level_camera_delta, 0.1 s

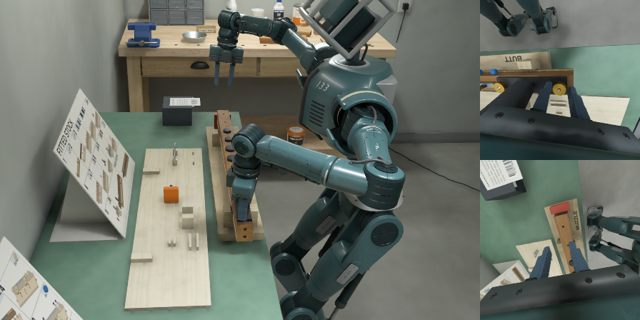R -36 651 1807, -8 99 -10, 99 8 8, 35. L 34 744 1151, -1 99 16, -19 16 -97, 32. Base. Camera 1733, 1 47 88, 100 -3 0

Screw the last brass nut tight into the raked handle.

R500500500 L500500500501447491500 B500500500
